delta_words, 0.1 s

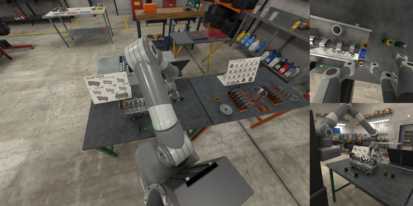R 118 755 604, 0 100 0, 93 0 36, 8, tips 0 -18 176, 30 95 176, 0 14 178, -30 95 176. Base. Head -26 55. Camera 960, 0 82 58, 100 0 0

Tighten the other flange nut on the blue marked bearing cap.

R near 1 cw 28 close 8t500506498i500499500m500490496r500500500 B500500500 E501500
